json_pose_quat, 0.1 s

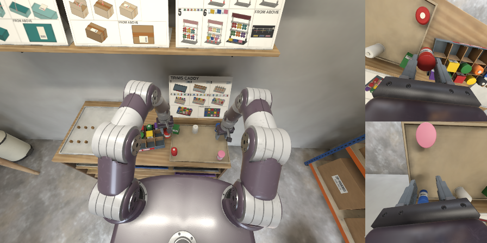R 468 -229 937, 1 1 -100, -21 98 1, 49. L 475 122 977, -1 0 -100, -22 98 0, 43. Base. Camera 16 2 1757, 57 2 -82, 4 -100 0
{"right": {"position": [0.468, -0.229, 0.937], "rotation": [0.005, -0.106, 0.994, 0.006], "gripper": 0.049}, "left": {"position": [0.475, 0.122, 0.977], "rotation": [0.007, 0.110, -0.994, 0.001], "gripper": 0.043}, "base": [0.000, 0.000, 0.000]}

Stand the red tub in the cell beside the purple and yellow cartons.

{"left": {"position": [0.500, 0.168, 0.978], "rotation": [0.003, 0.110, -0.994, 0.000], "gripper": 0.033}}
